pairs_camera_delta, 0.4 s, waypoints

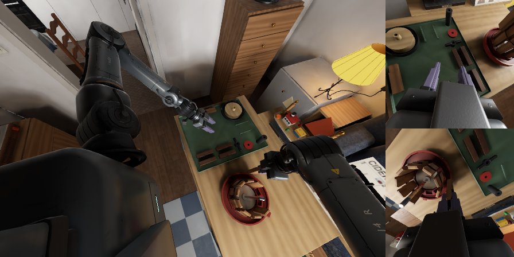R 302 178 557, 0 44 90, 11 -89 44, 11. L 108 -11 724, 71 43 56, -18 88 -44, 47. Base. Camera 824, 0 -44 -90

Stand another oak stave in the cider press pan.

R: position x=+28 y=+14 z=+5 rotation rx=+0.0 ry=+7.5 rz=+15.1 grip=-11 | L: position x=-6 y=-85 z=+67 rotation rx=+1.5 ry=-28.6 rz=-3.5 | base forward=+0 left=+0 turn_left=+0.0
